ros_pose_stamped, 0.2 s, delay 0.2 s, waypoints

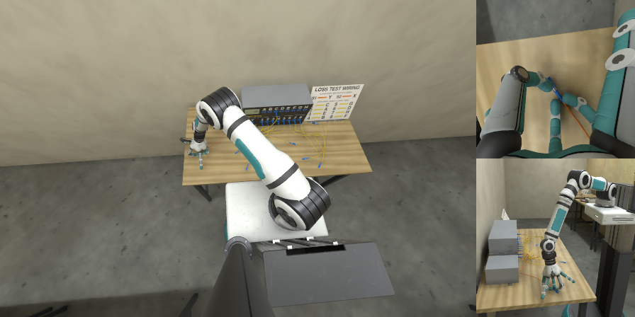R 485 414 5, -16 26 -95, 48 -82 -31, 24, tips 0 -20 133, 113 -37 129, 12 16 132, -12 16 132, -113 -37 129. Base. Camera 3 185 950, 41 -3 -91, -8 -100 0
pose: {position: {x: 0.4845, y: 0.4139, z: 0.0050}, orientation: {x: -0.953, y: -0.259, z: 0.042, w: 0.149}}
gripper: {position: 0.0237}
thumb: {thumb_x: 0.0000, thumb_y: -0.0202, thumb_z: 0.1328}
index: {index_x: 0.1130, index_y: -0.0368, index_z: 0.1289}
middle: {middle_x: 0.0117, middle_y: 0.0158, middle_z: 0.1321}
ring: {ring_x: -0.0118, ring_y: 0.0157, ring_z: 0.1322}
little: {little_x: -0.1129, little_y: -0.0366, little_z: 0.1291}
base: {forward: 0.0000, left: 0.0000, turn_left: 0.000}

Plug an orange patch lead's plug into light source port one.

pose: {position: {x: 0.4841, y: 0.4139, z: 0.0042}, orientation: {x: -0.955, y: -0.254, z: 0.039, w: 0.148}}
gripper: {position: 0.0238}
thumb: {thumb_x: 0.0000, thumb_y: -0.0205, thumb_z: 0.1330}
index: {index_x: 0.1132, index_y: -0.0363, index_z: 0.1290}
middle: {middle_x: 0.0120, middle_y: 0.0167, middle_z: 0.1326}
ring: {ring_x: -0.0117, ring_y: 0.0155, ring_z: 0.1323}
little: {little_x: -0.1122, little_y: -0.0369, little_z: 0.1293}
base: {forward: 0.0000, left: 0.0003, turn_left: 0.000}
